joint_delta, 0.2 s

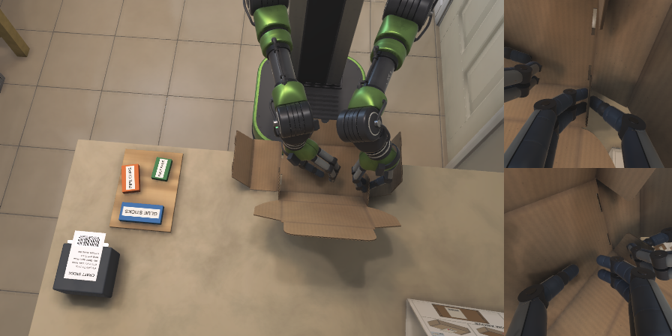R joints -16 18 74 3 -89 -53, 599 12 31, 26 65 -72, 26 67 70, 26, tips 0 -22 145, 12 21 147, -12 21 147. L joints -19 24 73 -40 -97 -71, 631 113 62, 22 -4 -97, 0 100 -4, 0, tips 0 8 145, 12 -7 146, -12 -6 147. Torso joints 728. Base. Camera 1063 -115 1193, -37 -5 -93, -10 99 -2

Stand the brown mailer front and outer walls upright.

R501501482500514499529t500471503i500500500m500500500 L481427570482529554500t500485493i500511495m500514494 T499 B500500500
